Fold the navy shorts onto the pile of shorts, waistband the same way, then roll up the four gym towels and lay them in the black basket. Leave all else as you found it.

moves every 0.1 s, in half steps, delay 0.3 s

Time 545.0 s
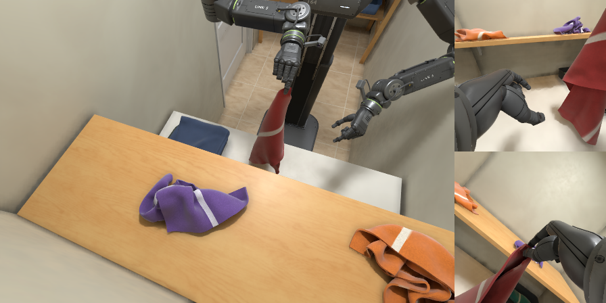C563 R534620359482576438479436427000t513537604i513549607m505538553r492536547l482535542e485609448 L585674358432574498517519597037t513494605i513425606m505464563r492467556l482467550e688633408

L459498549512464526500e454572529
L457498542512464526500
L453498537508464528500
L450500531502464528500
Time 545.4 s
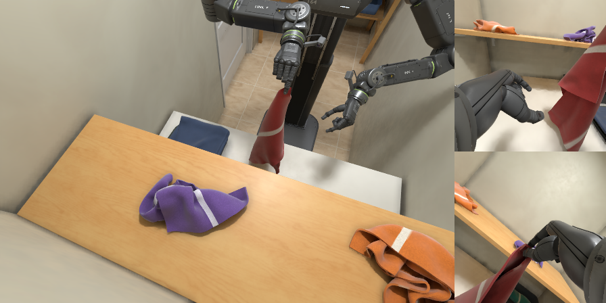C563 R534620359482576438479436427000t513537604i513549607m505538553r492536547l482535542e485609448 L579673366424564489496512599032t513491605i513430606m505464563r492466556l482467550e685645414

L450500528497464529500
L450500526492464528500
L450500526491464526500e412566552
L447500526490466528500e408560553
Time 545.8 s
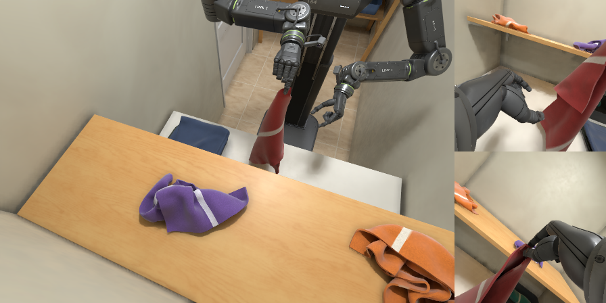C563 R534620359482577438479436427000t513537604i513549607m505538553r492536547l482535542e485609448 L571673372419553476475506597032t513492605i512430606m505464562r492466556l482467550e676657419

L445500525490466528500e401556565
L445500525490466528500e395554579
L449500523489466525500
L455500520492470522500
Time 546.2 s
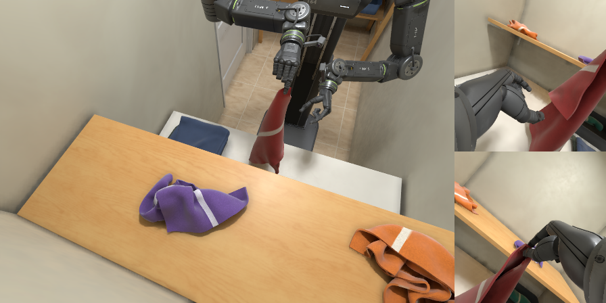C563 R534620360482576438479436427000t513537604i513549607m505538553r492536547l482535542e485609448 L563673375418539457456505589032t513492605i512430606m505464562r492466556l482467550e662668428

L463500516493476518500
L473500511496482515500
L485500508
L493498505
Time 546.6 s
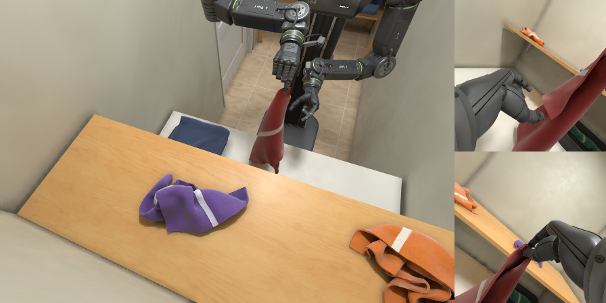C563 R534620360482576438478436427000t513537604i513549607m505538553r492536547l482535542e485609448 L555672377423526442440502580032t513492605i512430606m505464562r492466556l482467550e647676440

hold
hold
hold
hold
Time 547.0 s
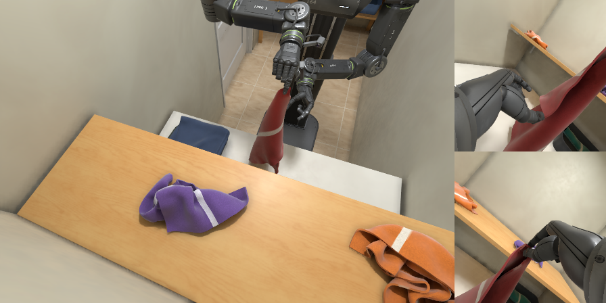C563 R534620359482576438478436427000t513537604i513549607m505538553r492536547l482535542e485609448 L552672378426521437435500576032t513492605i512430606m505464562r492466556l482467550e640677443

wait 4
Ri511456468
hold
hold
Ri511456468
hold
L502500501t500497500i500502500
L496500499t500494500i501504500r500500499
L485502496t501485498i502512498m500500498r500500498l500500498
L474504491t500497500i500503500m500499500r500501500l501500500
L465506486t500504500i500497500m500500501
